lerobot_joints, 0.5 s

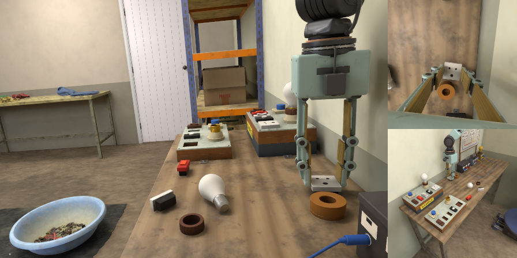R joints -30 60 76 0 44 -52, 849 469 44, 0 0 -100, 99 -14 0, 52. Torso joints 203. Base. Camera 636 -70 294, -8 97 -25, 99 6 -9
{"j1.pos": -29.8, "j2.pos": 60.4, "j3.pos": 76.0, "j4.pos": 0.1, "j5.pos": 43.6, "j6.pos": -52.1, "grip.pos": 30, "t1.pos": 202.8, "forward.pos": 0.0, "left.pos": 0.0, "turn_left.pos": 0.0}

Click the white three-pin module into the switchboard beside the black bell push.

{"j1.pos": -32.6, "j2.pos": 57.0, "j3.pos": 78.9, "j4.pos": 0.2, "j5.pos": 43.9, "j6.pos": -59.7, "grip.pos": 25, "t1.pos": 202.8, "forward.pos": 0.1, "left.pos": 0.0, "turn_left.pos": 0.0}
